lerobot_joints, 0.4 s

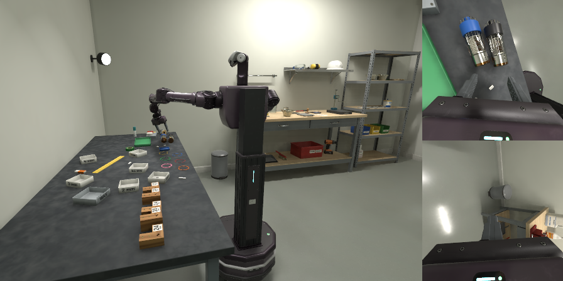R joints 39 -10 39 97 -47 -91 99, 651 -329 1049, 68 10 -73, 73 -3 68, 0. L joints 110 74 -119 70 -71 27 -114, 511 504 968, 21 -31 -93, -42 -88 20, 64. Torso joints 745. Base. Camera -1392 603 1359, 94 -25 -25, -26 -97 0
{"right_j1.pos": 38.7, "right_j2.pos": -10.4, "right_j3.pos": 38.6, "right_j4.pos": 97.2, "right_j5.pos": -46.8, "right_j6.pos": -91.1, "right_j7.pos": 99.5, "right_grip.pos": 0, "left_j1.pos": 110.0, "left_j2.pos": 73.7, "left_j3.pos": -119.1, "left_j4.pos": 70.2, "left_j5.pos": -70.5, "left_j6.pos": 27.3, "left_j7.pos": -114.3, "left_grip.pos": 58, "t1.pos": 744.5, "forward.pos": 0.0, "left.pos": 0.0, "turn_left.pos": 0.0}

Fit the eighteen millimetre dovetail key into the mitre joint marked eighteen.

{"right_j1.pos": 38.7, "right_j2.pos": -9.6, "right_j3.pos": 38.0, "right_j4.pos": 96.1, "right_j5.pos": -46.5, "right_j6.pos": -90.4, "right_j7.pos": 99.8, "right_grip.pos": 0, "left_j1.pos": 109.4, "left_j2.pos": 72.8, "left_j3.pos": -119.2, "left_j4.pos": 69.2, "left_j5.pos": -70.2, "left_j6.pos": 27.8, "left_j7.pos": -114.3, "left_grip.pos": 58, "t1.pos": 744.5, "forward.pos": 31.3, "left.pos": -2.1, "turn_left.pos": 0.0}
